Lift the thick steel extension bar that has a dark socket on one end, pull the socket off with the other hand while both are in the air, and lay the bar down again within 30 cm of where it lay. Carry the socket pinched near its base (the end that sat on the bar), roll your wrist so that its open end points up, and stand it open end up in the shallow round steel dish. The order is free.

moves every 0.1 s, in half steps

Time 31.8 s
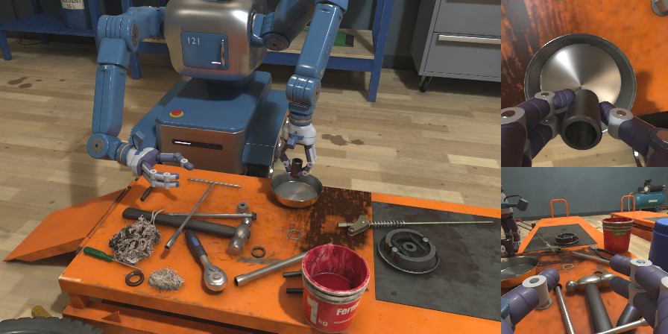C532 R456637468592507461460500408048t500467646i512532647m488532647e408569545 L532650496499600500410500543018t500519644i512483646m488485646e554531548

L512508508
L506502504499500498500
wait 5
L503498503t500461475i500535480m500535480
hold
hold
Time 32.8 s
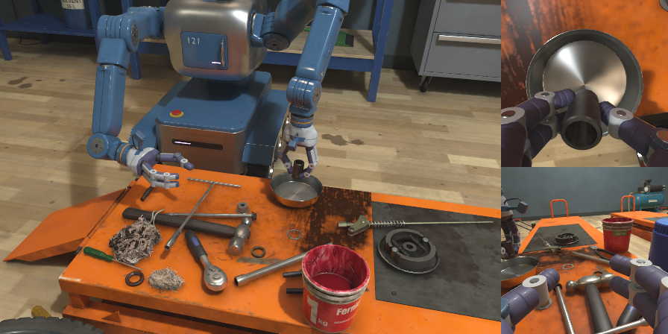C532 R456637468592507461460500408048t500467646i512532647m488532647e408569545 L533651496500600500410501543018t500519644i512484646m488485646e555532547

hold
L502502504
L502508504499500498500
L502518506498500496500
L502526506500500496500
L502534506499500494500
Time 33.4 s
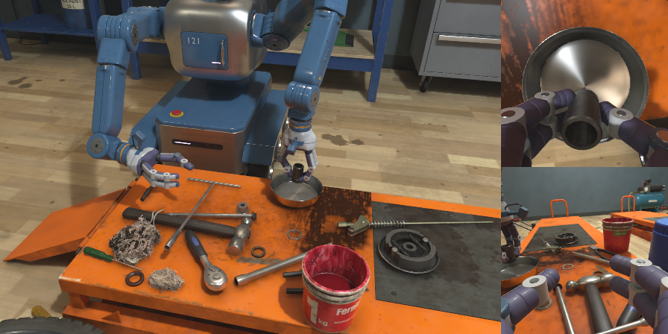C532 R456637468592507461460500408048t500467646i512532647m488532647e408569545 L533656496502600500410502543018t500519644i512484646m488485646e553533545

L502534504
L502532504498500496500
L502526504498500496500
L502518504
L502514504
